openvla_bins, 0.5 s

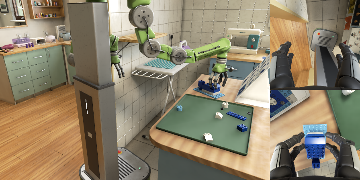R 537 -33 1320, 1 93 38, -84 21 -50, 57, tips 18 -37 147, 18 37 146, -18 38 147, -18 -38 146. L -158 -120 1547, 1 92 38, 80 22 -55, 126, tips 18 74 147, 18 -74 147, -18 -74 147, -18 74 147. Base. Camera 549, -1 -93 -38

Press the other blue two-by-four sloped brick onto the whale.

127 131 130 128 128 128 116 128 128 128 128 128 128 128 127 127 128 129 128 128 128 128 128 128 128 255 128 128 128 128 128 128 128 128 128 128 128 128 128 128 128
